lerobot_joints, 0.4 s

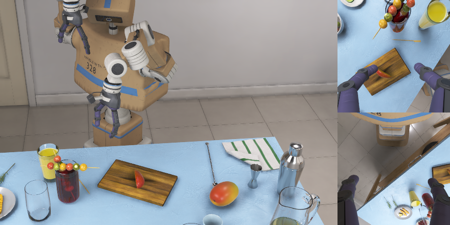R joints 165 -18 -132 49 3 107 143, 283 27 382, 0 0 -100, 0 100 0, 126, tips 0 -74 146, 0 74 147. L joints 146 0 136 63 74 56 -66, 485 368 250, 21 -4 -98, -25 -97 -2, 68, tips 0 47 147, 0 -38 147. Torso joints 448. Camera 1476 1298 1233, -69 -47 -56, -59 81 5
{"right_j1.pos": 165.5, "right_j2.pos": -18.3, "right_j3.pos": -131.8, "right_j4.pos": 49.0, "right_j5.pos": 2.8, "right_j6.pos": 106.5, "right_j7.pos": 143.4, "right_grip.pos": 100, "right_thumb_x.pos": 0.0, "right_thumb_y.pos": -74.4, "right_thumb_z.pos": 146.1, "right_index_x.pos": 0.0, "right_index_y.pos": 73.6, "right_index_z.pos": 146.7, "left_j1.pos": 146.1, "left_j2.pos": 0.0, "left_j3.pos": 136.4, "left_j4.pos": 62.7, "left_j5.pos": 74.4, "left_j6.pos": 56.0, "left_j7.pos": -65.9, "left_grip.pos": 54, "left_thumb_x.pos": 0.0, "left_thumb_y.pos": 46.8, "left_thumb_z.pos": 146.5, "left_index_x.pos": 0.0, "left_index_y.pos": -37.9, "left_index_z.pos": 147.0, "t1.pos": 448.5}

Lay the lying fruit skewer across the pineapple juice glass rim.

{"right_j1.pos": 165.5, "right_j2.pos": -18.3, "right_j3.pos": -131.8, "right_j4.pos": 49.0, "right_j5.pos": 2.8, "right_j6.pos": 106.5, "right_j7.pos": 143.4, "right_grip.pos": 100, "right_thumb_x.pos": 0.0, "right_thumb_y.pos": -74.4, "right_thumb_z.pos": 146.1, "right_index_x.pos": 0.0, "right_index_y.pos": 73.6, "right_index_z.pos": 146.8, "left_j1.pos": 143.7, "left_j2.pos": -1.9, "left_j3.pos": 132.7, "left_j4.pos": 62.5, "left_j5.pos": 74.1, "left_j6.pos": 44.5, "left_j7.pos": -75.5, "left_grip.pos": 41, "left_thumb_x.pos": 0.0, "left_thumb_y.pos": 38.6, "left_thumb_z.pos": 146.5, "left_index_x.pos": 0.0, "left_index_y.pos": -28.5, "left_index_z.pos": 146.0, "t1.pos": 448.5}
